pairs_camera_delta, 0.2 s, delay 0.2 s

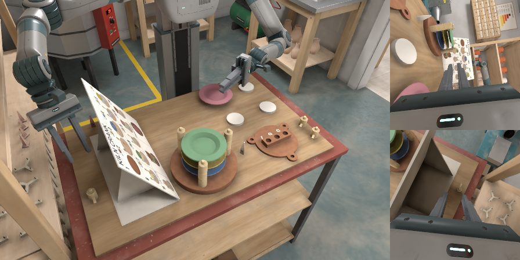R -346 69 851, 27 84 46, -71 50 -49, 44. L 111 -166 1122, -63 59 -51, -4 -68 -73, 15. Base. Camera 1640, -1 -71 -70

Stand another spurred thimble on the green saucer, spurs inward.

R: position x=+11 y=+84 z=+22 rotation rx=-0.4 ry=+0.5 rz=+0.3 | L: position x=+0 y=+1 z=+0 | base forward=+0 left=+0 turn_left=+0.0
